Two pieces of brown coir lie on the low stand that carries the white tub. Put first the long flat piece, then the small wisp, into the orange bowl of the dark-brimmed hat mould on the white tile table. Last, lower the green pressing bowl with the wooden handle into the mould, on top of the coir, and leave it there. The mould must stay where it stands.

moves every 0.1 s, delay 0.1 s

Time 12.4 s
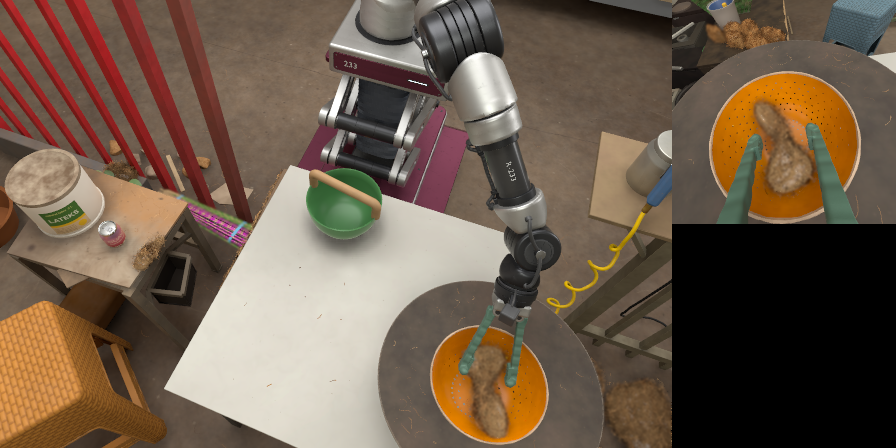C558 R567723308485579441403500525066e545616408

R475457520500501500500e474467508
R465470523500502500500e471473508
R458481526e471479507
R452491527501503501500e471485506
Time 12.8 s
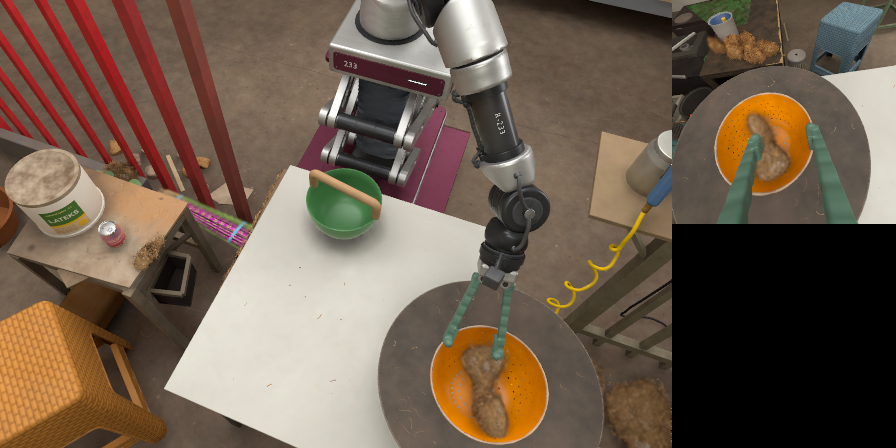C558 R552706317484579440403501526066e534592415

R450499528501503500500e471492504
R451505527501503500500e471498502
R450506526501503500500
R456505524501503500500
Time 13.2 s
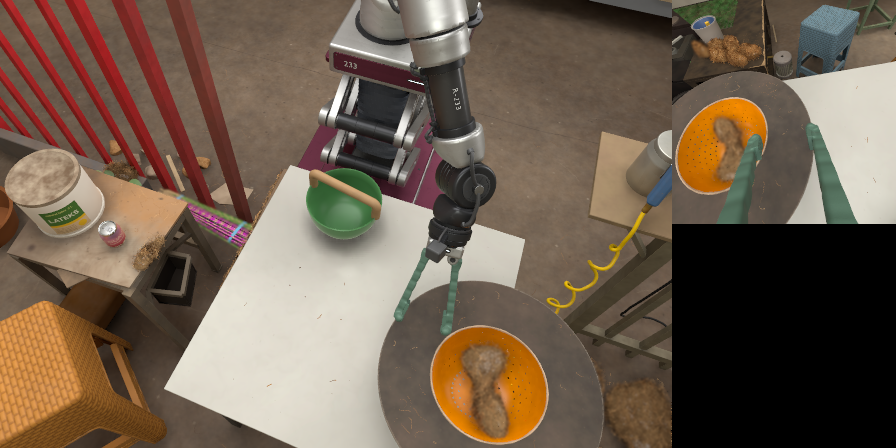C558 R531707327482579442405501530066e522585419

R464505521
R479503514
R493501506
hold
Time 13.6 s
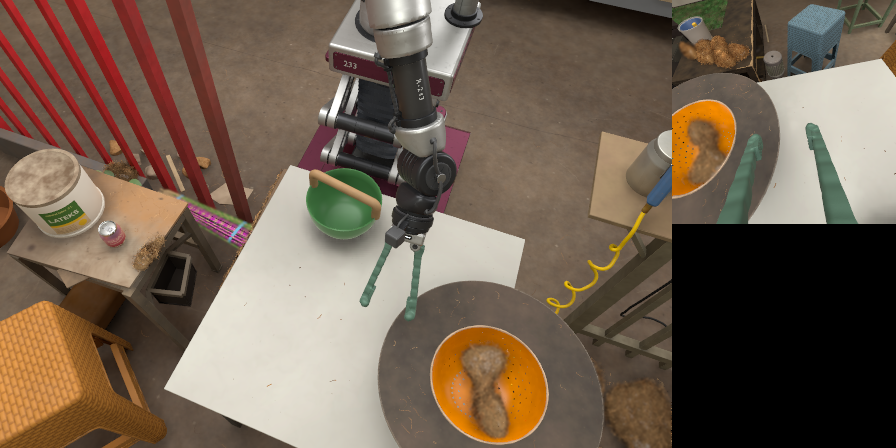C558 R521708332481580442405501531066e515583421

hold
hold
hold
hold
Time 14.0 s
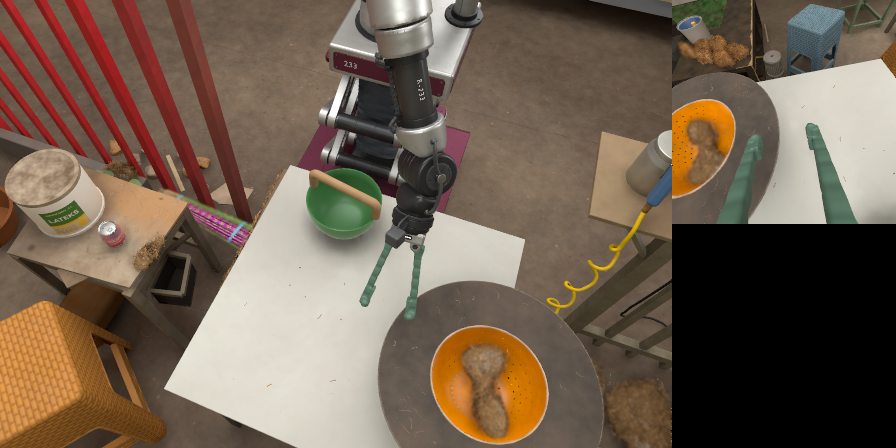C558 R521708332481580443405500531066e516583421

hold
R500501503
hold
R500500502
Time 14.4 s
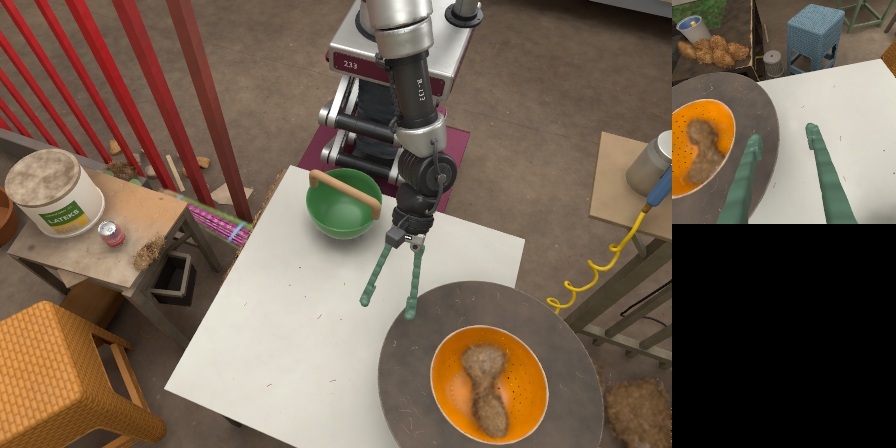C558 R521709332481580443405500532066e516583421

hold
R497501503500501500500
R485506506502502500500
R463516513505503500500
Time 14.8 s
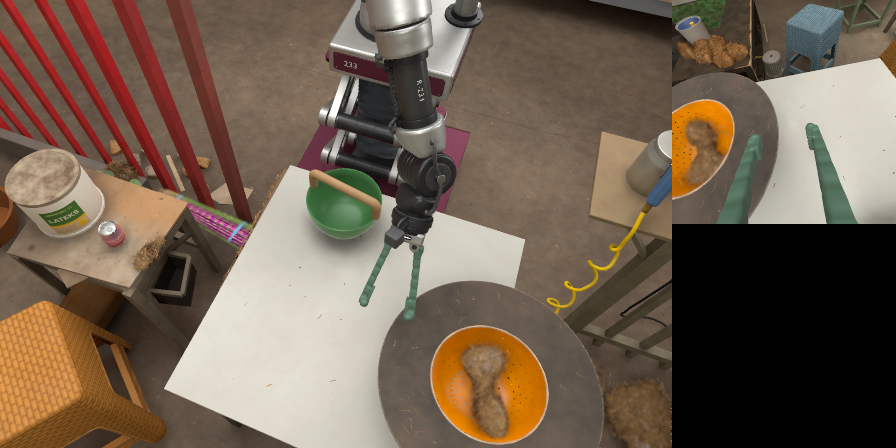C558 R519710333480580444406500533066e515584421

R438526521508504499500
R417534531511505497500e464524495
R401537541511507495500
R390537553509508494500
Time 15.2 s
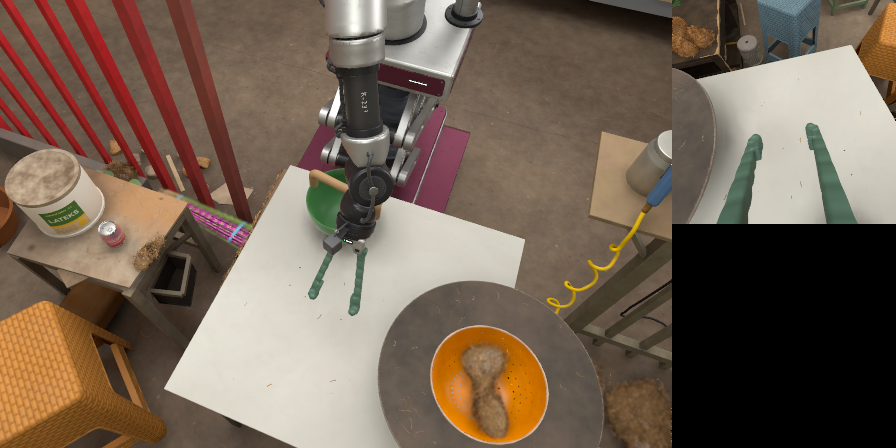C558 R484723344479588458408498540066e500589422

R389531559504507494500
R385524563500507495500e453532507
R383518567496507497500e463532506
R390507563492505502500e462531511
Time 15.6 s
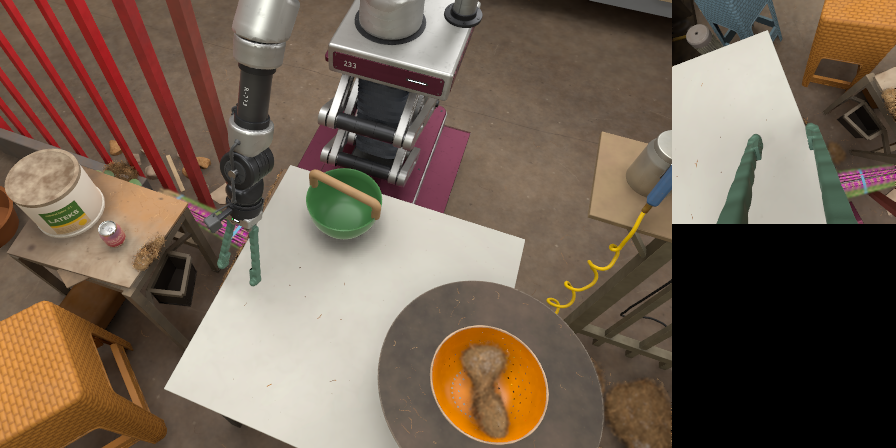C558 R433733366482591461413504549066e478597428

R398501566492504505500e454530521
R412495561492503507500e460527522
R431492551493502508500e469524518
R448492540495501508500e478520513
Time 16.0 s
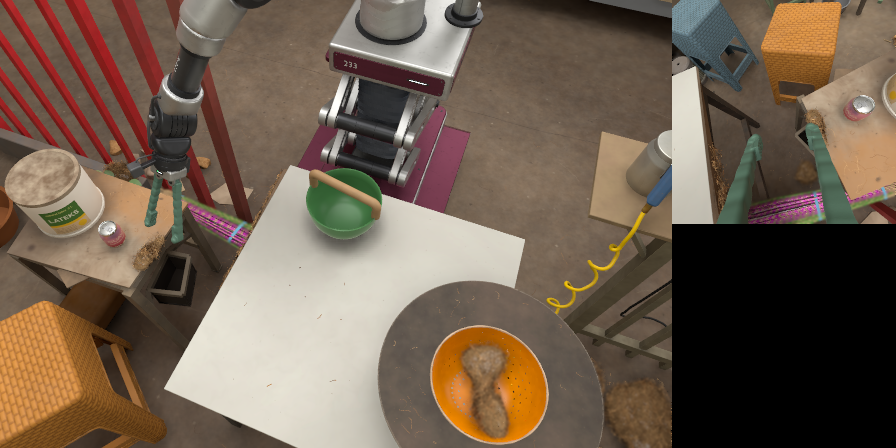C558 R394732391473584452415503553066e461604438

R468494527497501506500e487516507
R488497512
hold
hold
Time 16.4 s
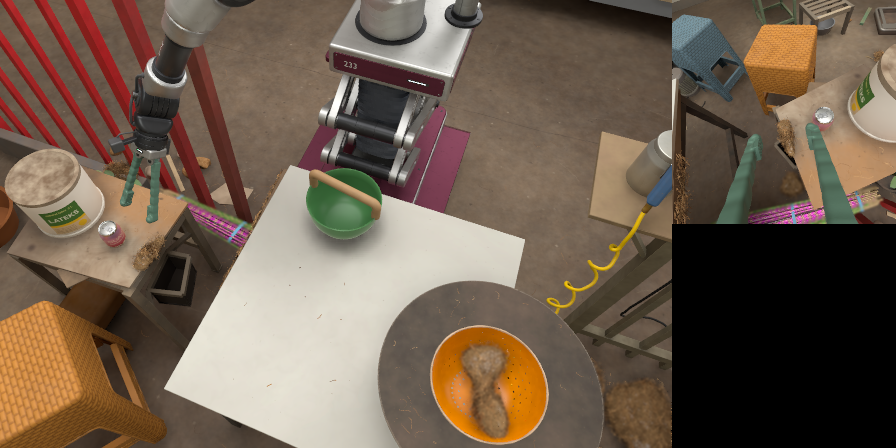C558 R385731398469581450415500553066e458606441

hold
hold
hold
R503499500
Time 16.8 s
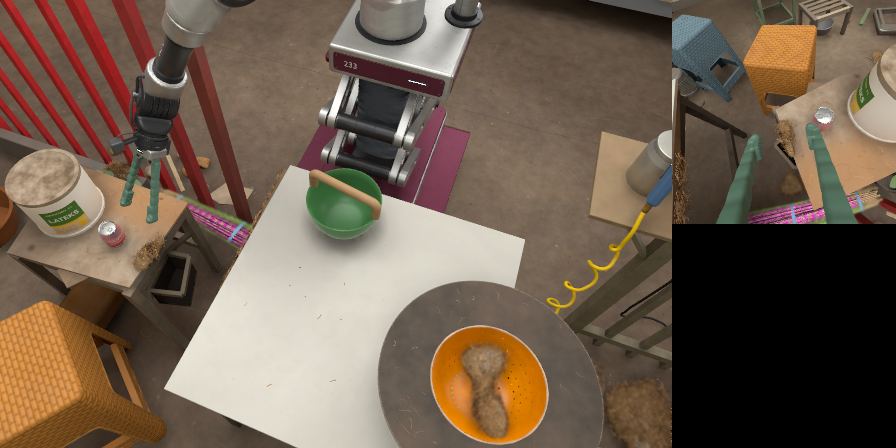C558 R385731398469581450415500553066e458606441

hold
R503499501
hold
hold
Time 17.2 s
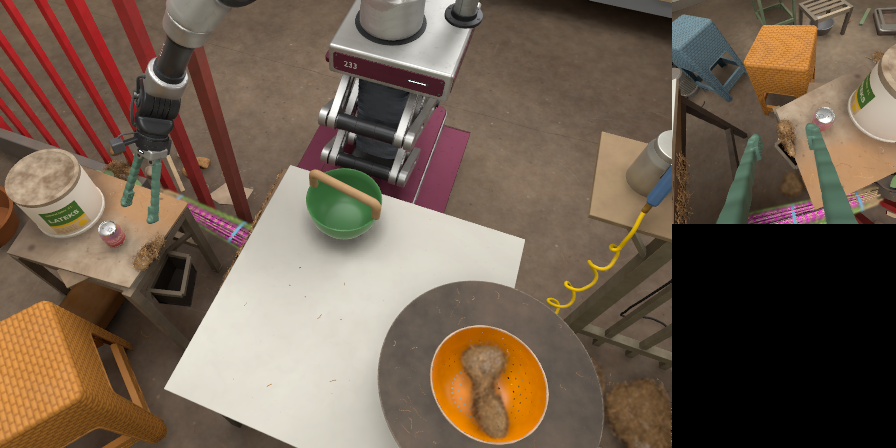C558 R385731398469581450415500553066e458606441

R500512499
R498525496500501500500
R496536494
R496541493500502500500
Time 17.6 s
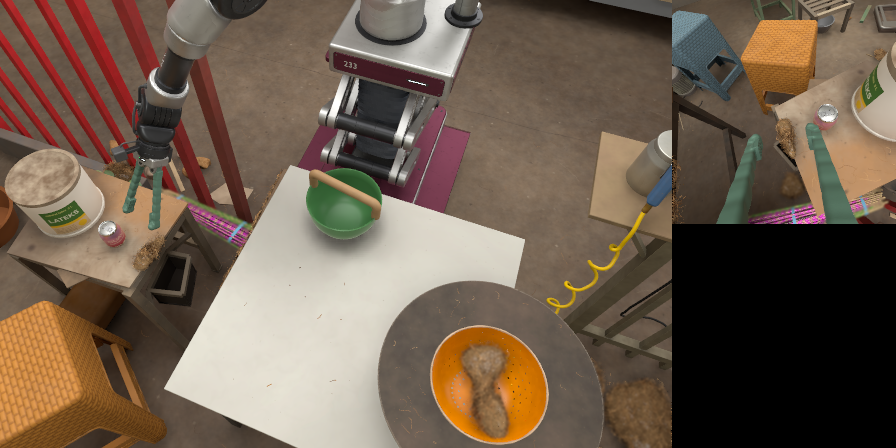C558 R384738396468581451416500554066e457610440

R496543493
R496541493500502500500
R497535494
R499528496
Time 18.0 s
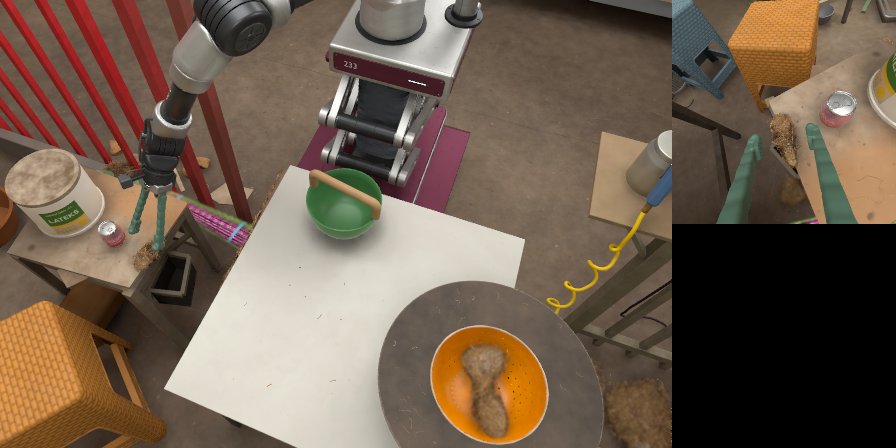C558 R382758392468582452417500556066e454632438

R500520497
R500515498
R501508500
hold
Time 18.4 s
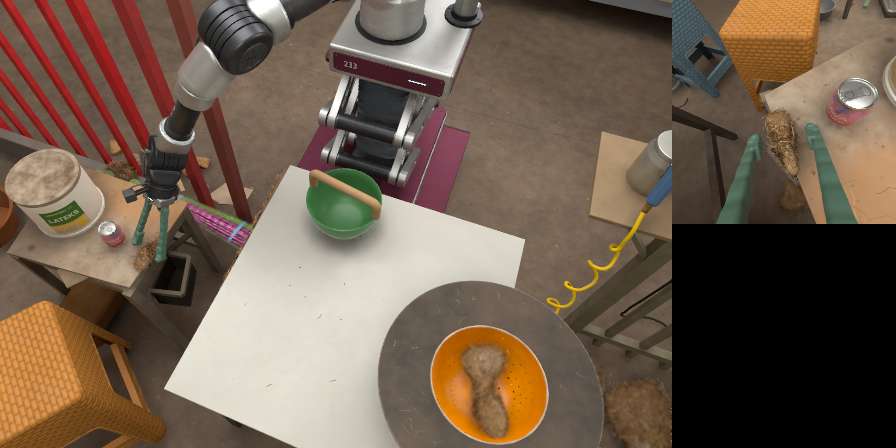C558 R381765391468581452417500556066e453640439

hold
hold
hold
R502499502
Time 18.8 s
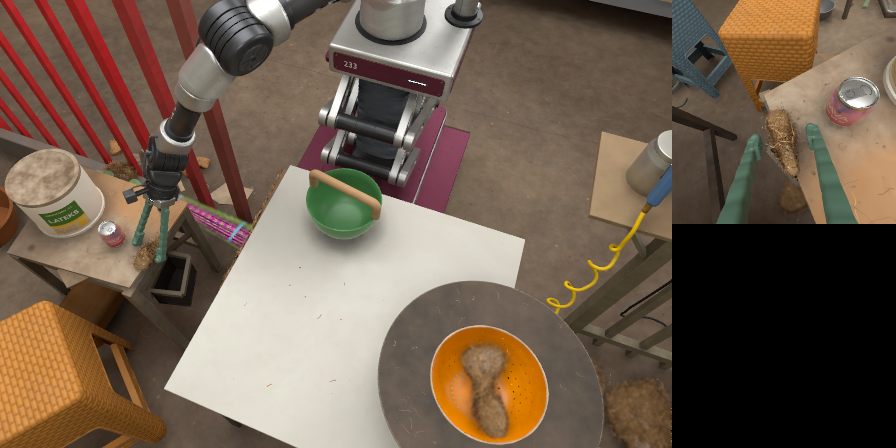C558 R381765391467581452417500556066e453640439

hold
hold
hold
R503499501499500500460
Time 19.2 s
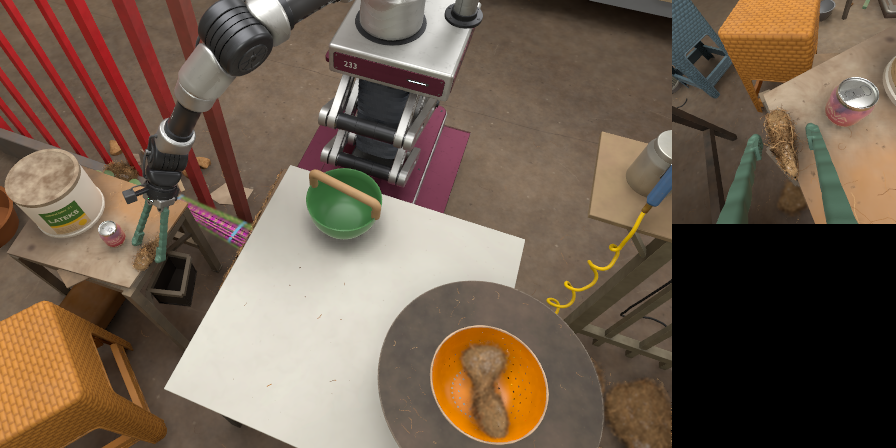C558 R380765391467581452417500556066e453640439

R503499501499500500460
R503499502500500500460
R502499502500500500460
R502499502500500500490
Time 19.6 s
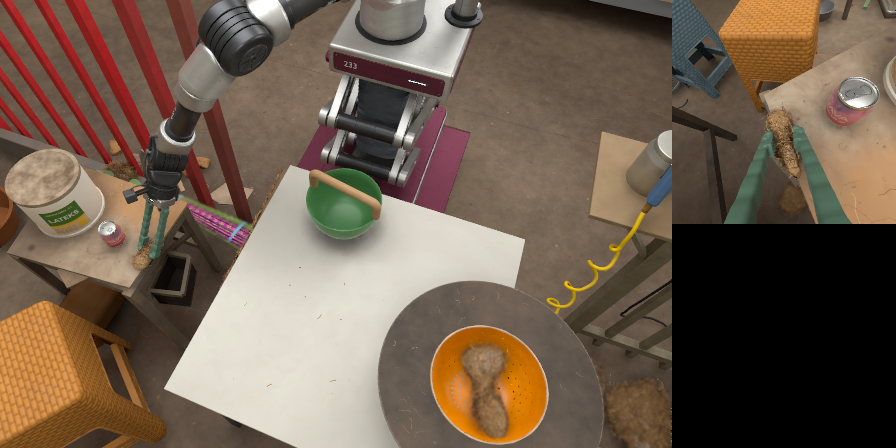C558 R380765391467581452417500556009e453640439

R503499502500500500495
hold
hold
hold
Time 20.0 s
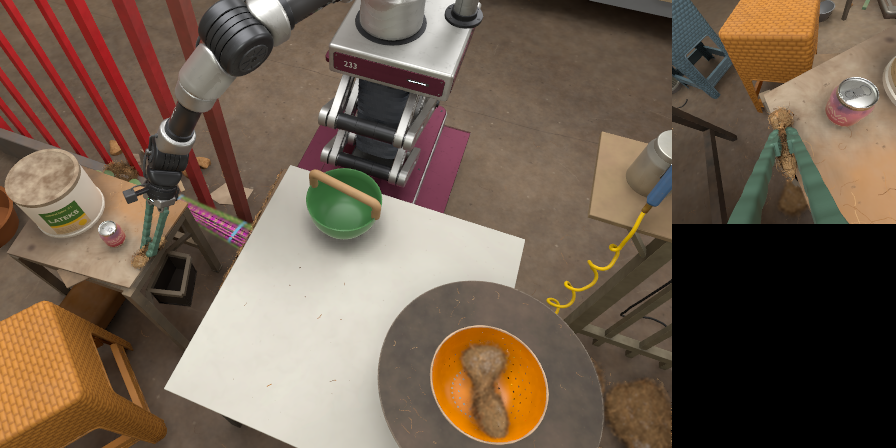C558 R381765391467581452417500556003e453640438

hold
hold
hold
hold
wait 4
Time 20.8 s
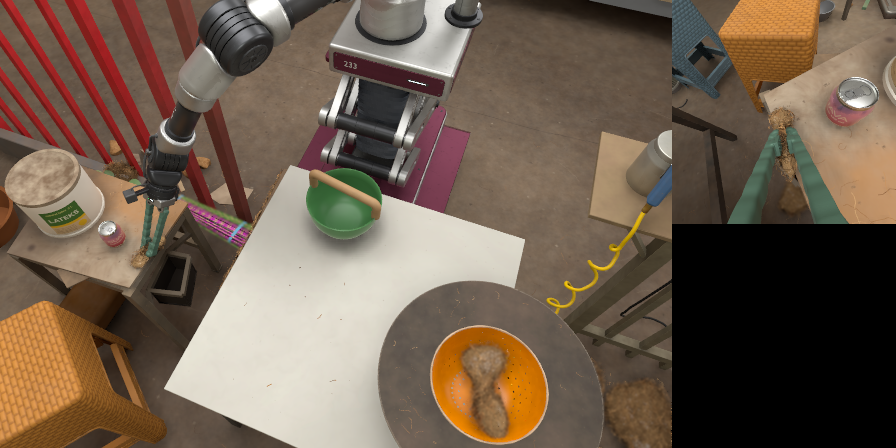C558 R381765391467581452417500556003e453640438

hold
hold
hold
hold
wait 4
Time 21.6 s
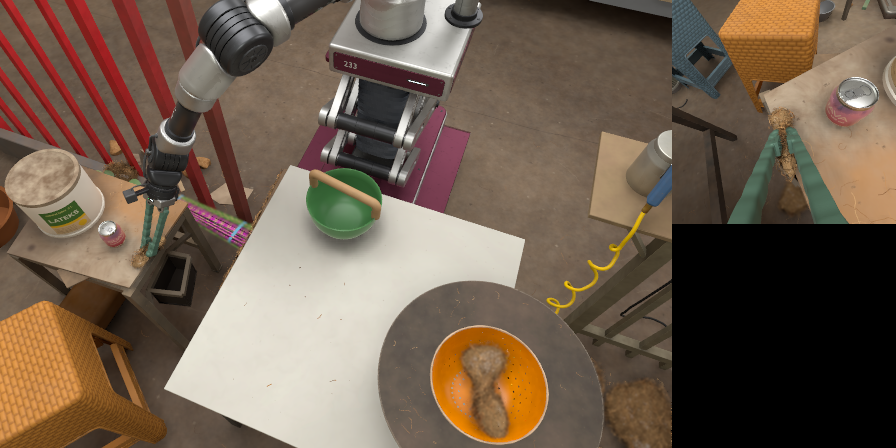C558 R381765391467581452417500556002e453640438

hold
hold
hold
hold
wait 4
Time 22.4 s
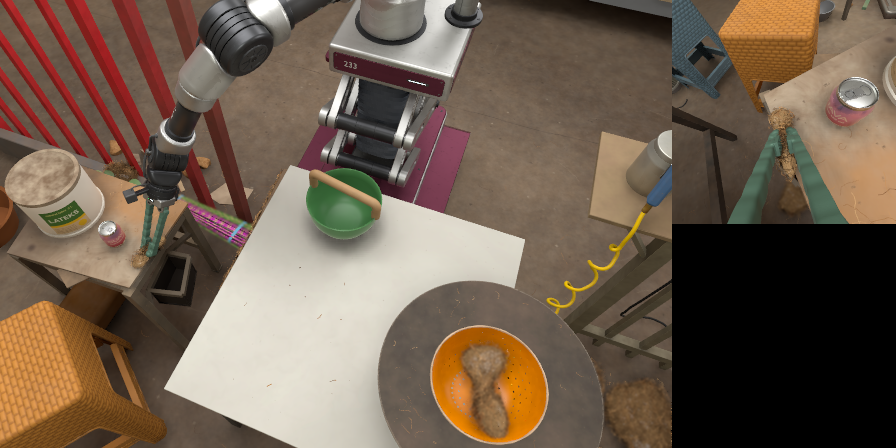C558 R381765391467581452417500556002e453640438

hold
hold
hold
hold
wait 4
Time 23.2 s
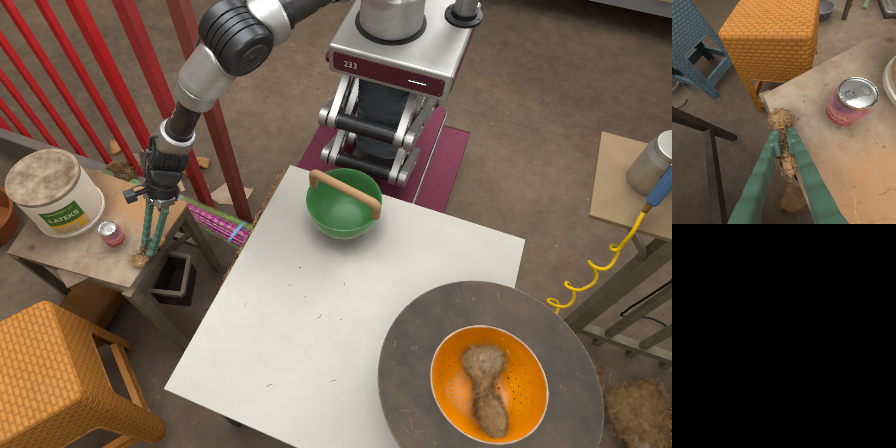C558 R381765391467581452417500556002e453640438

hold
hold
hold
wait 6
R504494501
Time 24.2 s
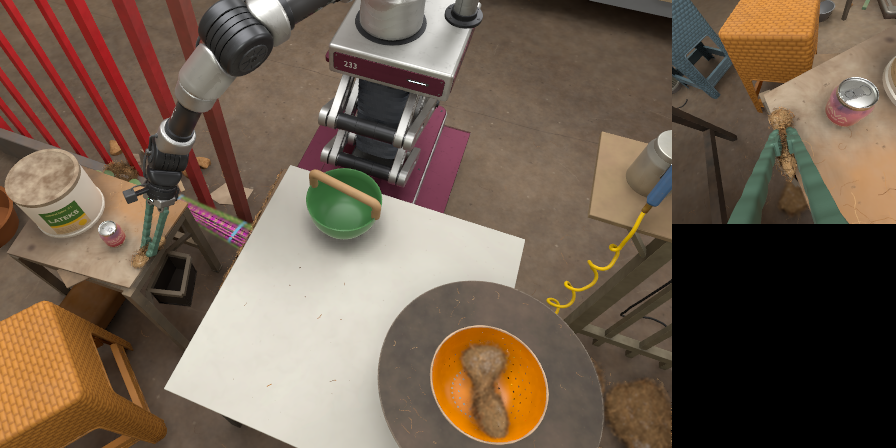C558 R381765391467581452417500556002e453640438

R506484499
R510473497
R514466496
R517463495
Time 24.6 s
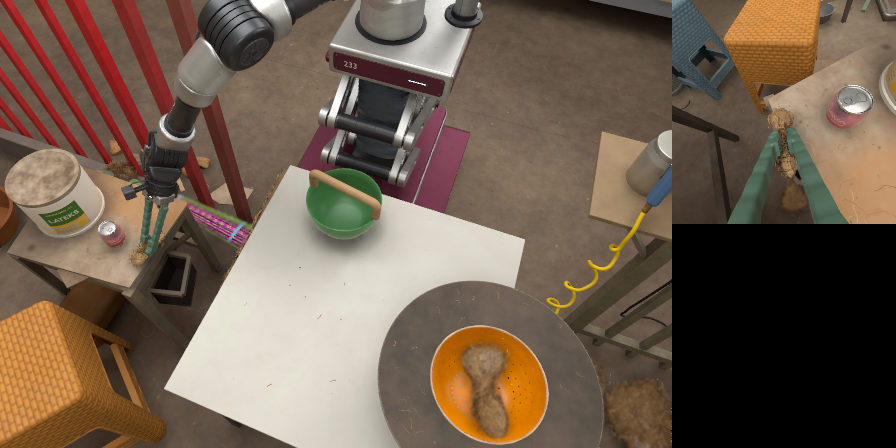C558 R382759390467581451417500556002e455633437

R518465493
R518470493500499500500
R516477495500498500500
R512485497500498499500
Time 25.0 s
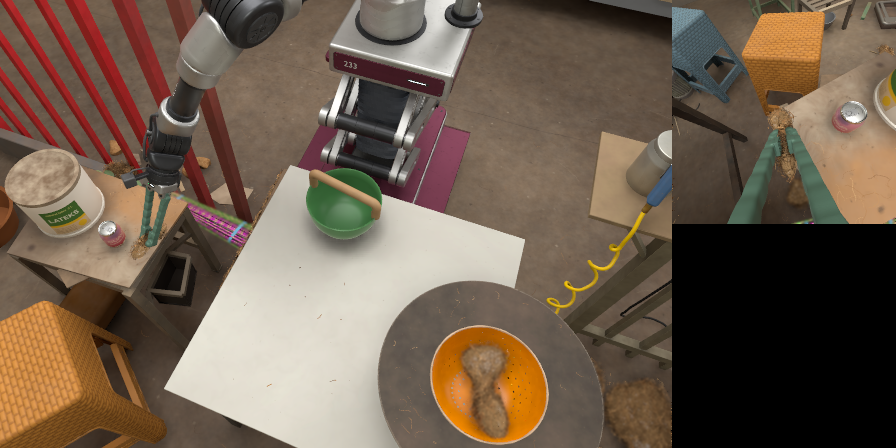C558 R389743386467581451417500556002e462616432

R506493499
hold
hold
hold
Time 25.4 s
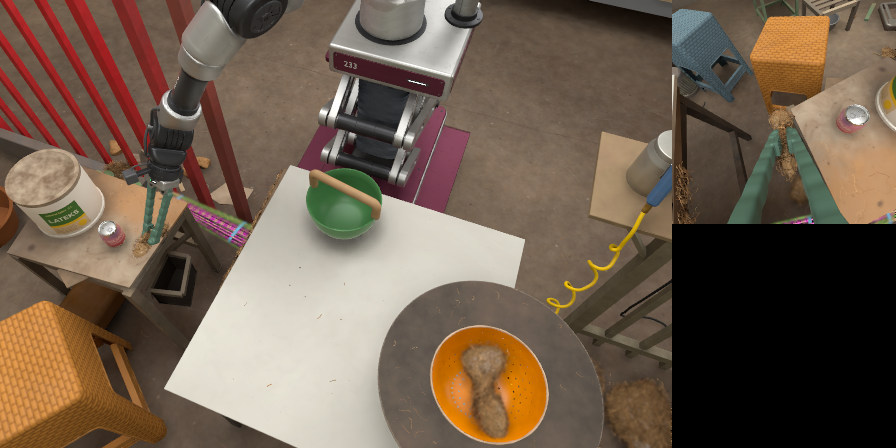C558 R391740385468581451416500555002e463614433

R512488497500498500500e502497499
R523476491500496500500
R533469486500493500500
R540470483500491500500
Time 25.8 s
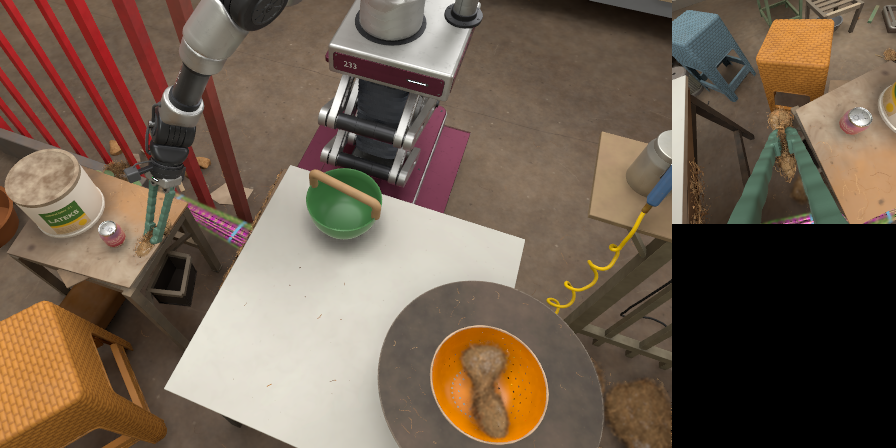C558 R397734383470581449414500551002e468605432

R544473481500491500500
R548477479500491499500
R549483478500491499500
R551486477499490499500
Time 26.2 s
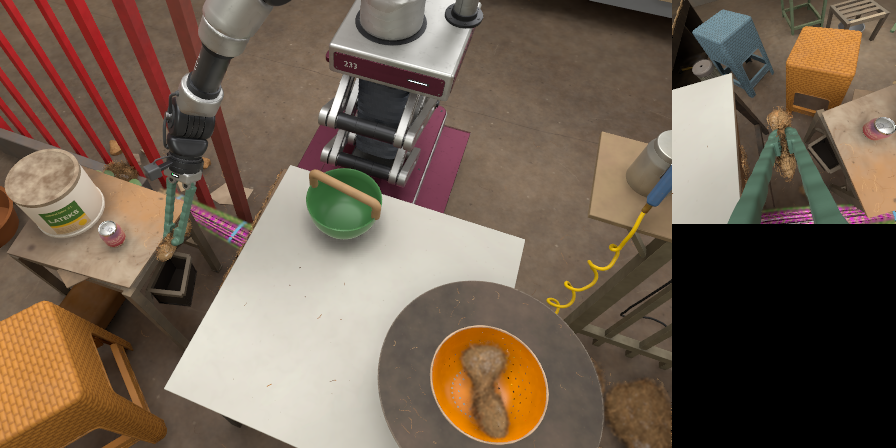C558 R416723374476581446408500540002e479594429

R551490477499490499500
R551492478500490500500
R550493478500491500500
R552492477500491499500
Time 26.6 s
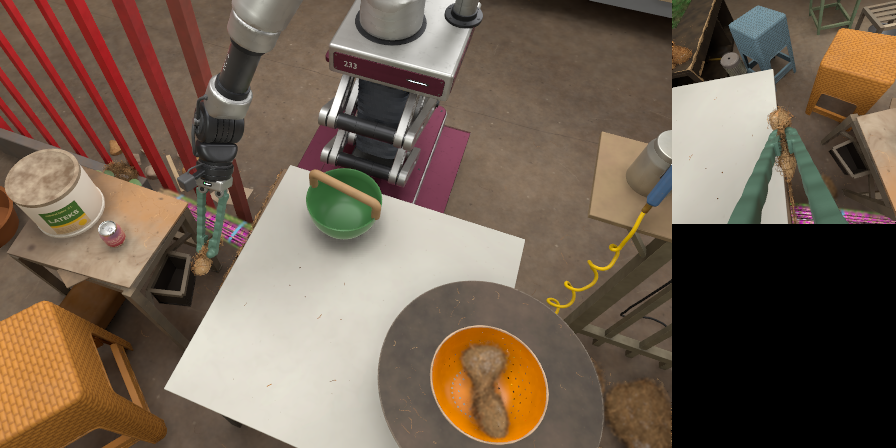C558 R437718364484580442403500526002e491589425

R550493478500491499500
R550492478499490500500e515502492
R552492477499490500500
R550492477500491499500
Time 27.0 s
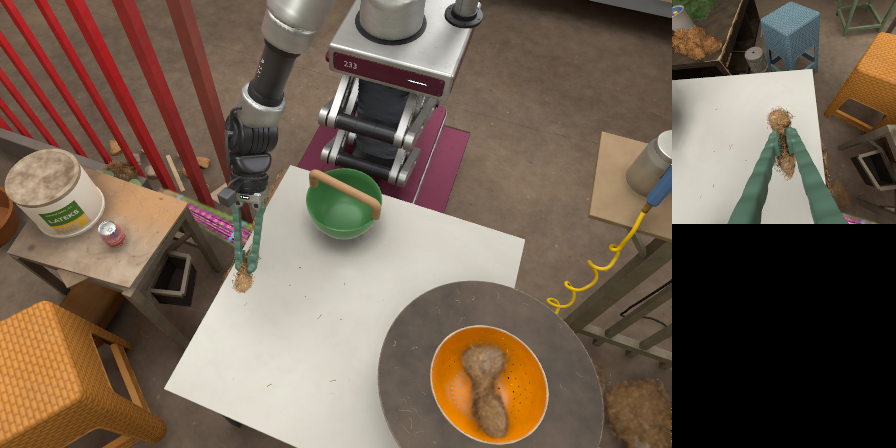C558 R459715353493580440401500513002e502585423

R551493478500491499500
R551492478499490500500
R550493479499490500500
R552492478500491500500
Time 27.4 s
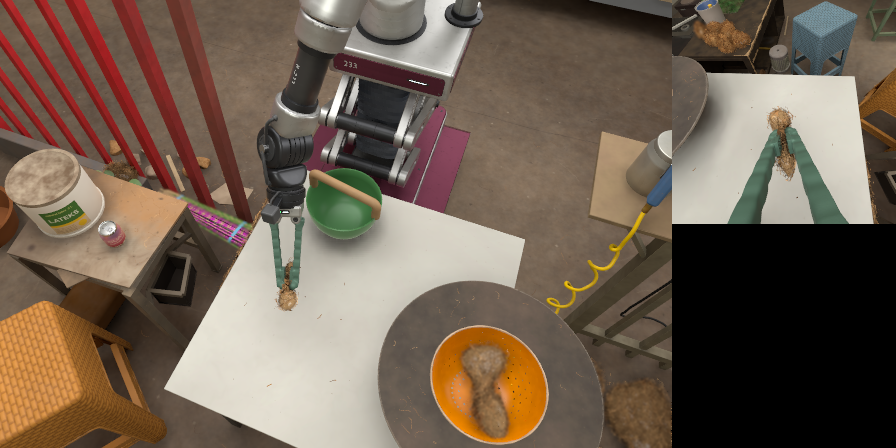C558 R478712345500580440400501501002e509583422

R550492478500491500500
R551492479500491500500
R551493480500491499500
R552493480499490499500
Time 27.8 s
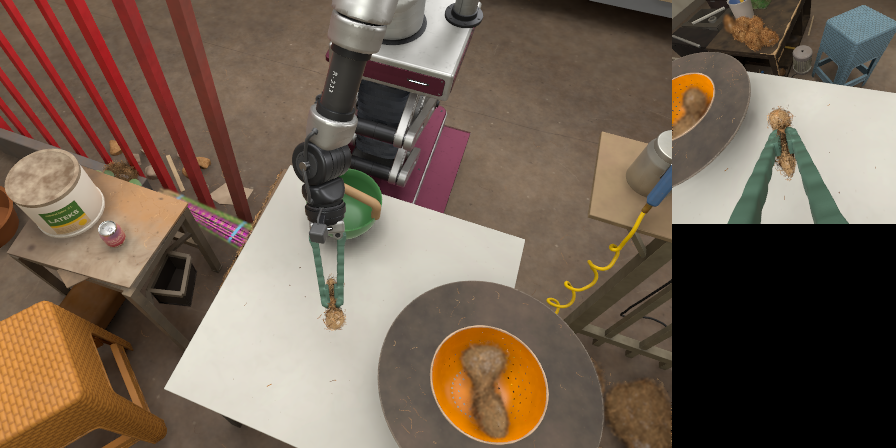C558 R502709333509580441401501486002e518582421

R552494480499490500500
R550494480499491500500
R550492479499491500500
R549492479499491500500
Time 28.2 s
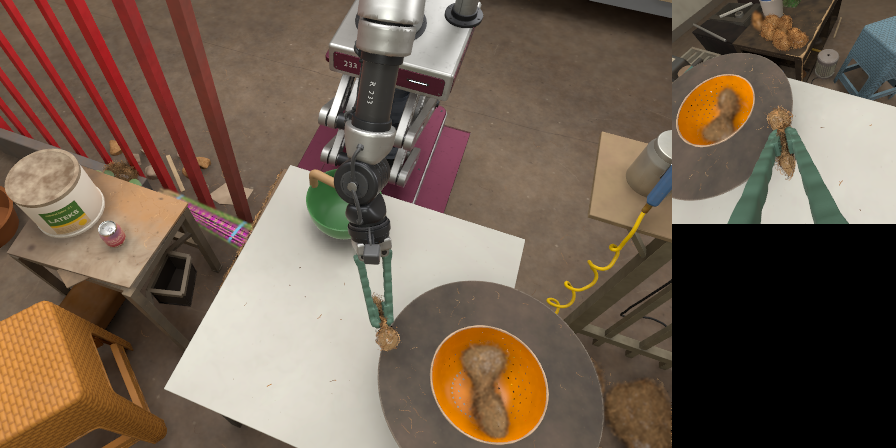C558 R524706323517580442404501472002e522584420

R550493478499491499500
R550496479499491499500
R550501479499491500500
R548509480499491500500
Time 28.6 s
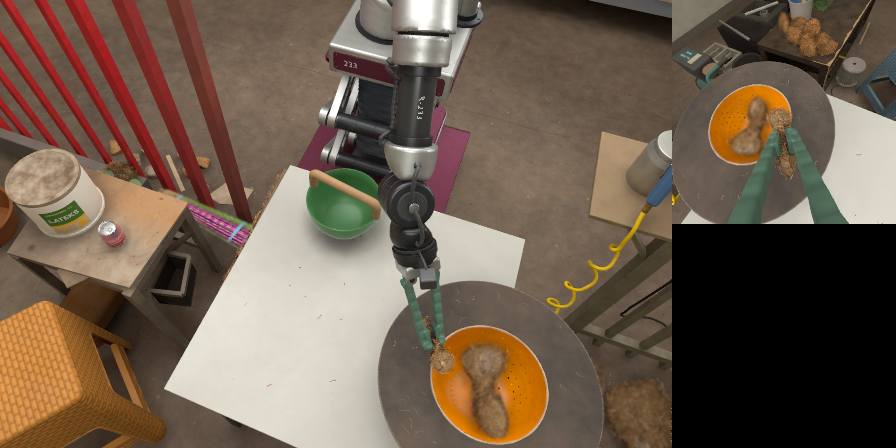C558 R543703314525579444408501461002e531588417

R544521481499493500500
R536531484499495500500
R527540490498496500500
R517546494499498500500
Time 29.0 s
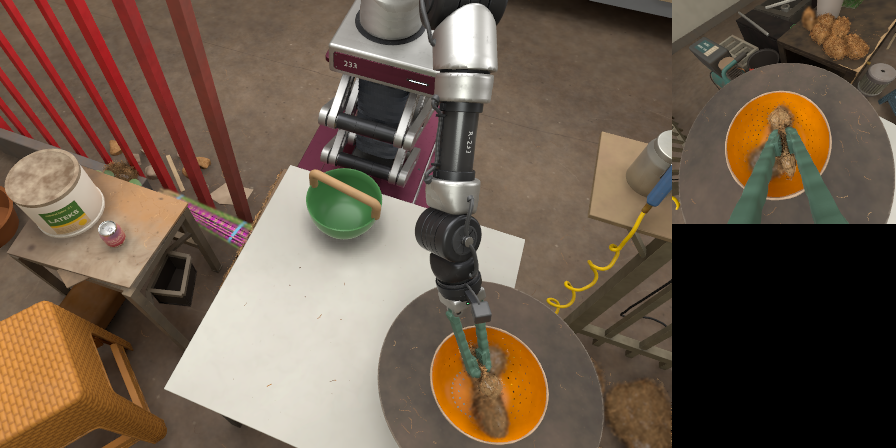C558 R562712306530580448413501451002e544602412

R507541498
R503535501
R499525502
R498519503
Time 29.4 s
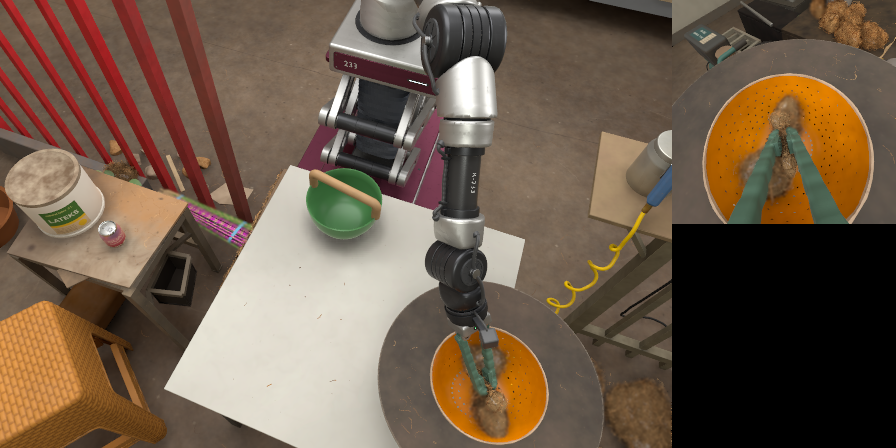C558 R567731304531580448414500449002e545621407

R499509503
hold
hold
R499499503
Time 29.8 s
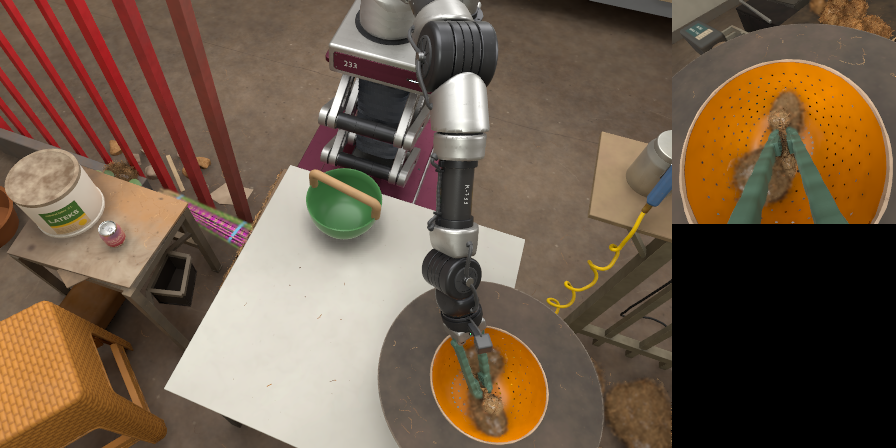C558 R567735303531579448414500449002e544623406

hold
R499499503499500500540
R499498503499500500540
R499498503500501500540
R499498503500501500540
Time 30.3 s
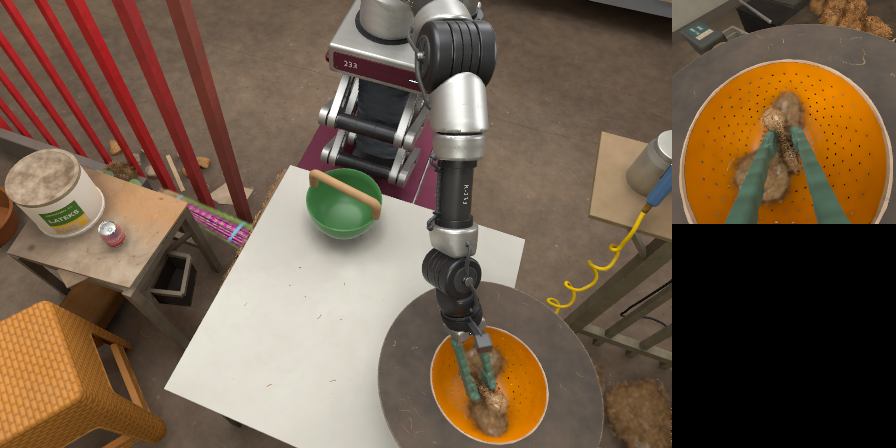C558 R567735303531579447414500449043e544623406

R500498503500500500523
hold
hold
hold
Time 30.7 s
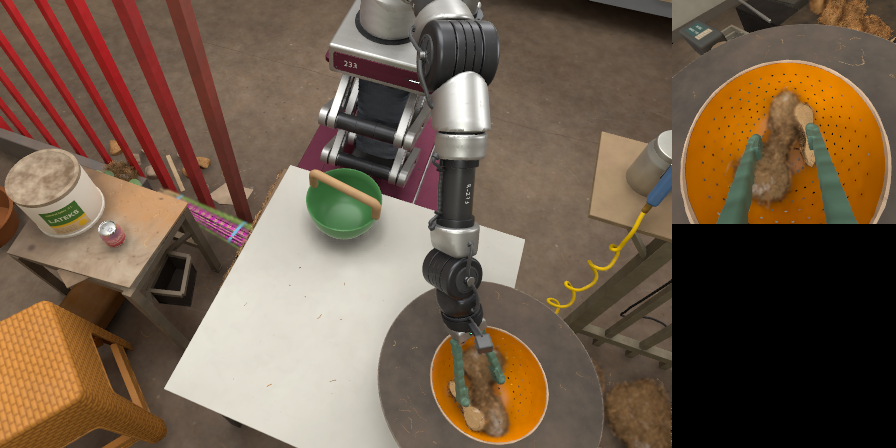C558 R567735303531580448414500449066e545623406

R499499503
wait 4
Re491516497
hold
R497494503e489512497
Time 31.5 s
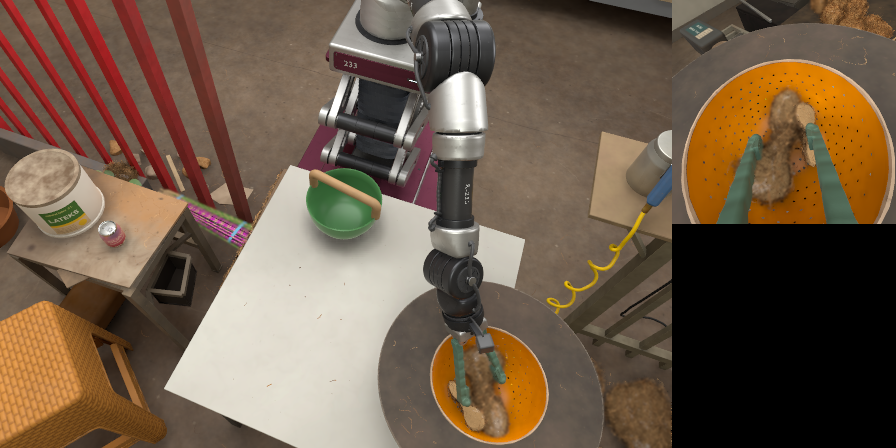C558 R567735303531579448414500449066e542623406

R499482505e495500500
R496466506e500486503
R495453510499500499500e501473506
R492450516499500500500e500466509
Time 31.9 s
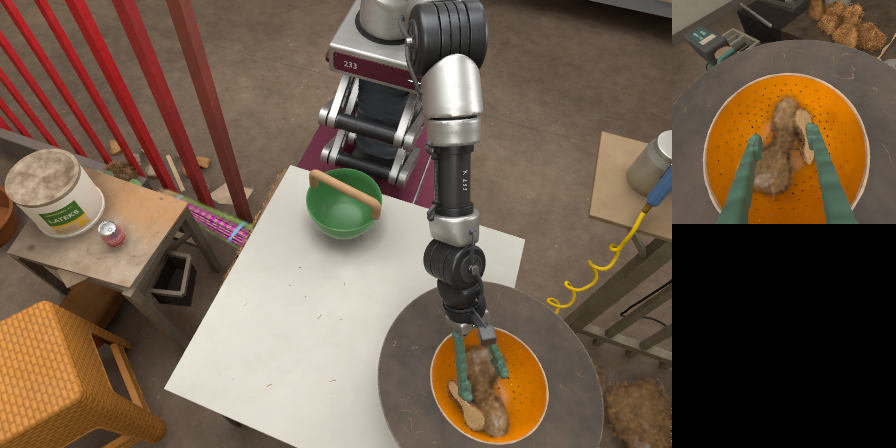C558 R566725305531579447414500449066e539616407

R487451522499498501500e493463511
R482456530500496502500e485464513
R476465537499495503500
R474475543499494504500
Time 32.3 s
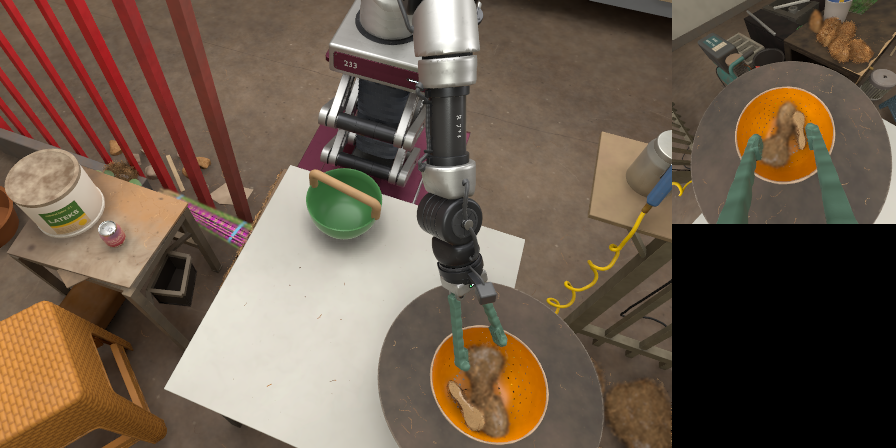C558 R560706314531579447416497446066e534594414

R472485547499494504500
R471492550500493504500
R469497553500493504500
R472500552500493504500
